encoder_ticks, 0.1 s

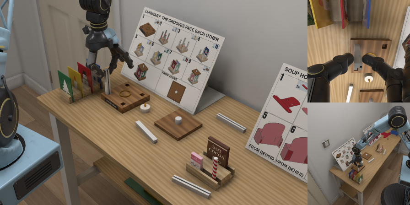R joints -29 31 -18 114 13 35 18, 651 146 126, 5 -2 -100, 96 -26 5, 16, tips 0 -22 176, 30 102 174, 0 17 177, -30 96 176. Torso joints 515. Camera -317 -746 875, 68 47 -57, 57 -82 -1
1715,2401,1841,3340,2202,2444,2251,16,0,-22,176,30,102,174,0,17,177,-30,96,176,515

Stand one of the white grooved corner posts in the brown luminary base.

1710,2389,1835,3338,2197,2457,2260,29,0,-28,176,30,117,164,0,25,178,-30,115,165,516
